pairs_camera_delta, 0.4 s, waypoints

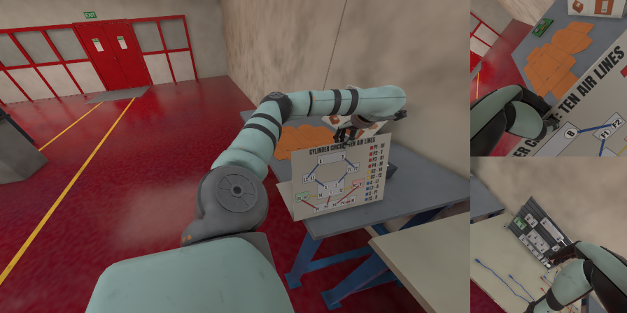R 424 85 -171, 7 79 61, 98 -19 12, 81, tips 13 -10 103, 18 89 104, 3 90 105. L 409 -40 587, 11 88 47, 19 45 -87, 0, tips 13 -39 103, 18 -49 105, 3 -50 104. Base. Head 78 37. Camera 632, -8 -79 -61

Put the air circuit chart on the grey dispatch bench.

R: position x=+1 y=+0 z=+0 rotation rx=+0.1 ry=+0.1 rz=+0.0 | L: position x=-3 y=-3 z=+25 rotation rx=+0.0 ry=+0.5 rz=+0.2 thumb thumb_x=+2 thumb_y=-13 thumb_z=-7 index index_x=-1 index_y=+10 index_z=-4 middle middle_x=+0 middle_y=+3 middle_z=-2 | base forward=+0 left=+1 turn_left=+0.0 | head pan=-1.1 tilt=-0.2
